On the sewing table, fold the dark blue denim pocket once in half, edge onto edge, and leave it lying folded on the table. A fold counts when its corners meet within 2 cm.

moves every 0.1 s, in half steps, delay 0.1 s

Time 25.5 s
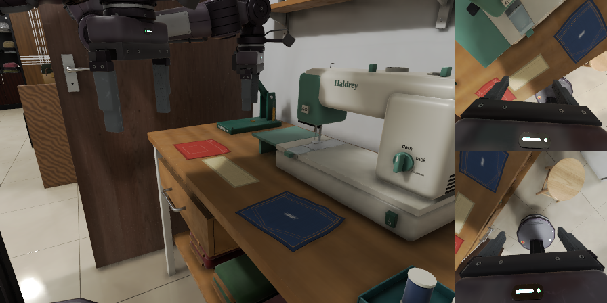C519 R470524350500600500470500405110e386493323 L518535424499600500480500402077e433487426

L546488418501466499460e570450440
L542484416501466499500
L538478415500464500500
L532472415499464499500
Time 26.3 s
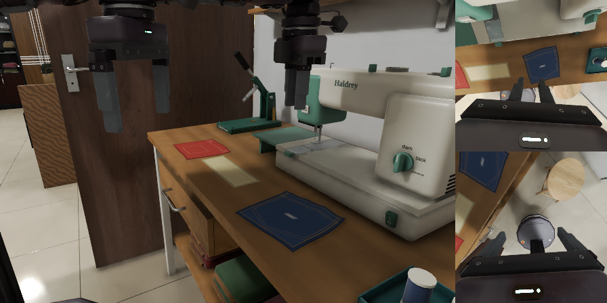C519 R470524350500600500470500405110e386493323 L536526386499600500534500406030e454462400

L511454415499466499500
L506456425500468500500
L502464443500474500500
L500474465499484499500
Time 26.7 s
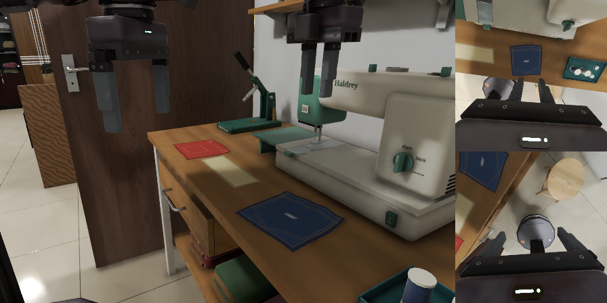C519 R470524350500600500470500405110e386493323 L539518369500600501556501417030e458447392

L496488487
L494496500500498500500
L494498503
hold
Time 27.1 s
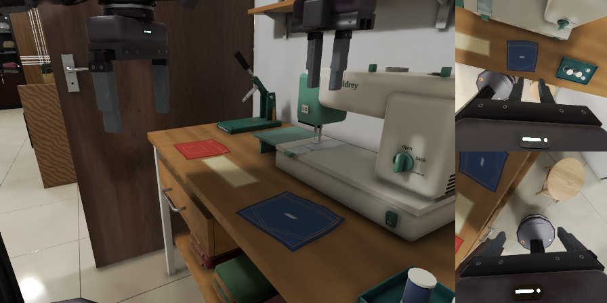C519 R470524350500600500470500405110e386493323 L539516365500600500561501421030e458445391

hold
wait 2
R497502500 L494502503
R497510500e504510502 L494510503e501512501
R499522499e506522503 L491518503e501526501
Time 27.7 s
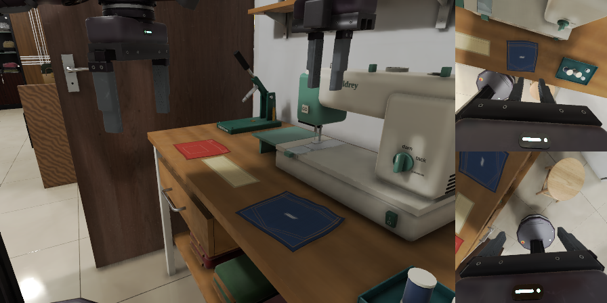C519 R470525350500600500470500405110e386494323 L540516366500600500561500421030e458447391

R499530499e506532503 L493528501e501532501
R499536499e504536502 L494536500e503534500
R497544500e503540500 L494544503e503536503
R497550500e501540501 L494548503e503538503
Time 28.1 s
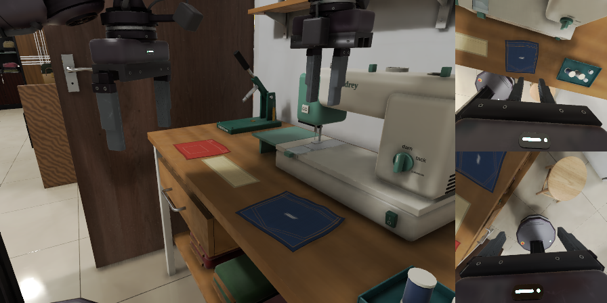C519 R470533350500600500470500405110e386502323 L539524365500600500561500421030e458455391

R497546500e503540503 L494544503e503538503
R497540500e504540502 L493538501e501536501
R497538500e504538502 L493536501e503536500
R497540500e504538502 L493536501e501536501
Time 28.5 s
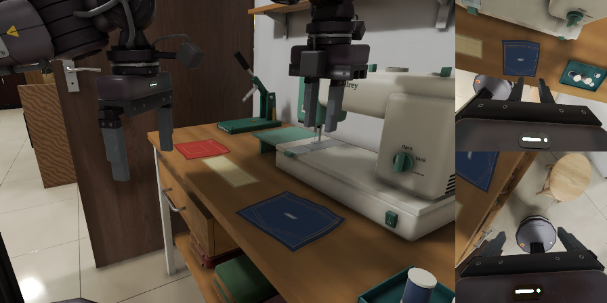C519 R470543350500600500470500405110e386511323 L539534366500600500561500421030e458464391

R497538500e504538502 L494536503e501536501
R499538499e504538502 L494538503e503534503
R499536499e506538503 L494536503e503534500
R499538501e504540502 L494536500e501536501
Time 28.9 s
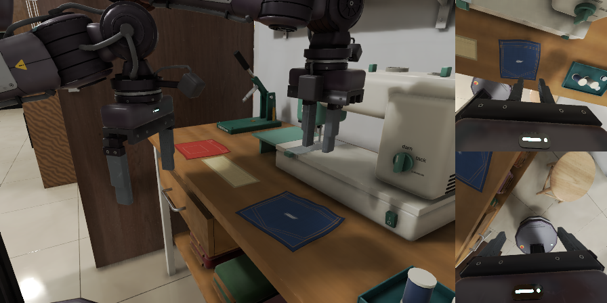C519 R470552350500600500470500405110e386520323 L539544366500600500561501421030e458473391

R499538501e504540502 L494536500e501538501
R497540500e504540502 L494538503e501538501
R497540500e503540503 L494538503e501536501
R497538500e504538502 L493536501e503536500
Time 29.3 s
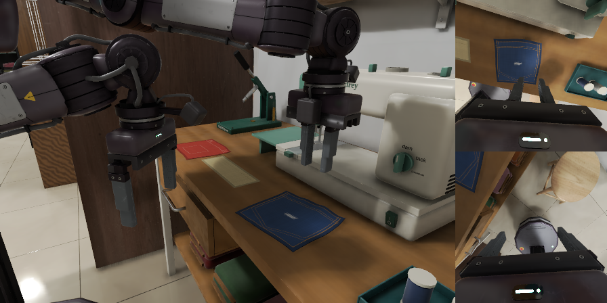C519 R470561350500600500470500405110e386529323 L539553366500600500561500421030e458482391

R499536499e504538502 L493534501e501536501
R499538499e504538502 L494536503e501536501
R497538500e504538502 L494536503e503536503
R497538500e504538502 L496538501e501534501
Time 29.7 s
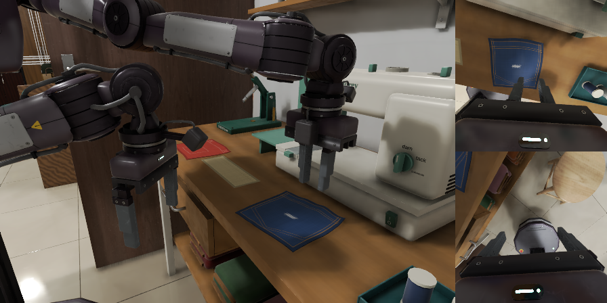C519 R470570350500600500470500405110e386538323 L539561366500600500561500421030e458491391

R497538500e503538503 L496538501e501534501
R499536499e504538502 L494534503e501536501
R500536500e504538502 L493534501e501536501
R499538501e504538502 L493536501e503536500
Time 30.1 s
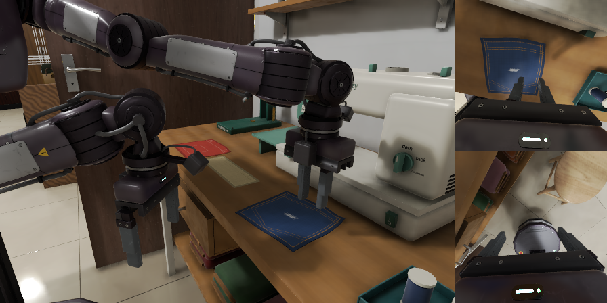C519 R470578350500600500470500405110e386547323 L539570366500600500561500421030e458500391

R497534500e504538502 L496532501e503534500
R499524499e507536502 L496522501e503532500
R499512499e506522503 L494512503
R497504500e504506502
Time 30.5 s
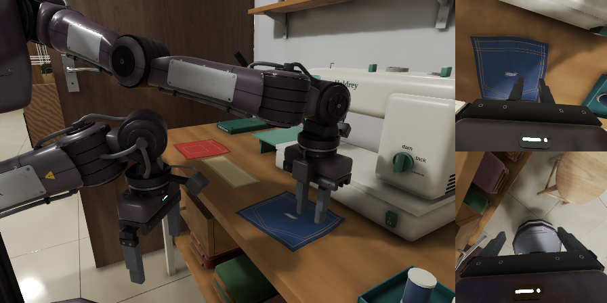C519 R470585350500600500470500405110e387554323 L539577366500600500561500421030e458507391

hold
hold
hold
hold
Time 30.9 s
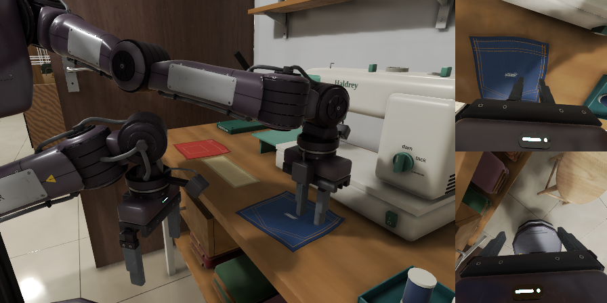C519 R470585350500600500470500405110e387554323 L539577366500600500561500421030e458507391

hold
L496502498
L499506496499502499500
L499506496e501504504
L496508498e500510506
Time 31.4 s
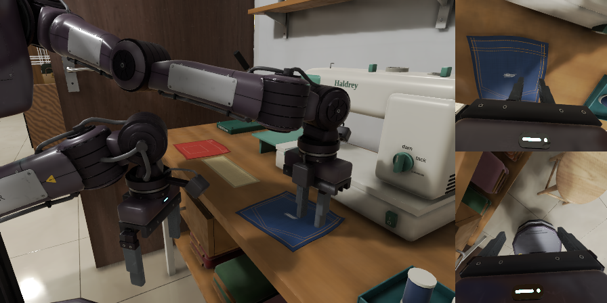C519 R470585350500600500470500405110e387554323 L540578365500600500560500420030e458508391

L496510501e500508506
L494508503
L494508503
L496508501
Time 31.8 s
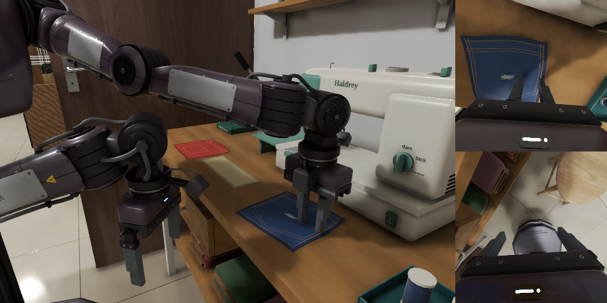C519 R470586350500600500470500405110e387554323 L540580365500600500560500420030e458510392

L496510501
L494508503
L494498503
hold
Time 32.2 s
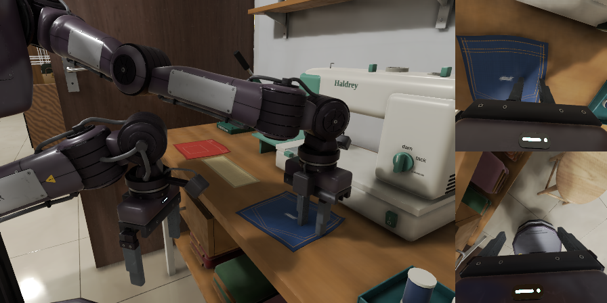C519 R469585350500600500470500405110e387554323 L540582365501600500560499420030e458509392

L494498503
hold
hold
hold
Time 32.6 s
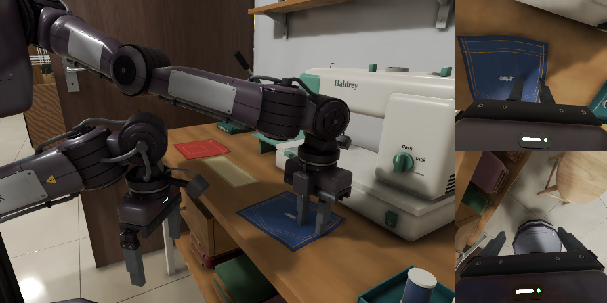C519 R470586350500600500470500405110e387554323 L540582365500600500560500420030e458509392

hold
L493502501
L493506501501500501500
L493510501
L493510504501500501492
hold
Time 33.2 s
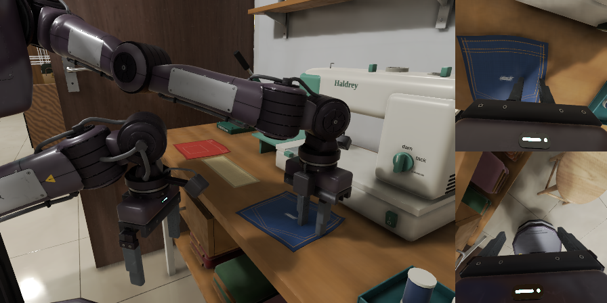C519 R469585350500600500470500405110e387554323 L540582365500600500560500420030e459508392

L491508505501502501490
hold
L489508505501500501490
L487508507501500501490
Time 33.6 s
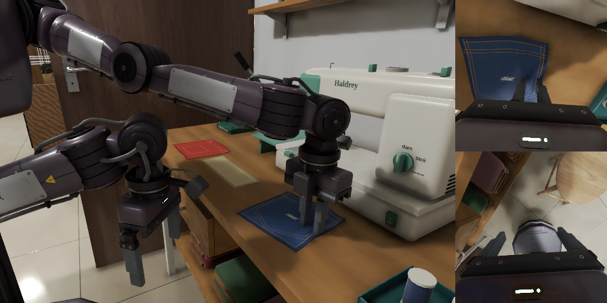C519 R470586350500600500470500405110e387554323 L540582365500600500560500420014e458509392

L488508508501500501495
L488508508501500501495
hold
hold
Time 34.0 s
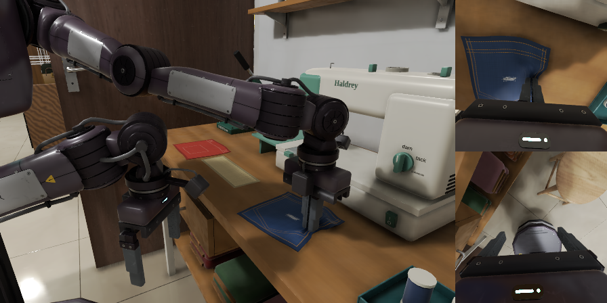C519 R470586350500600500470500405110e387554323 L540582365500600500560500420003e458510392

hold
Le497520508
Le491538517
Le490540521
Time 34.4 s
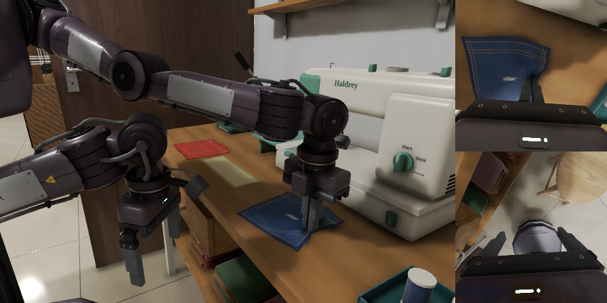C519 R470585350500600500470500405110e387554323 L539582365500600500560500420003e457514394

Le492532521
Le497526520
Le498518518
hold
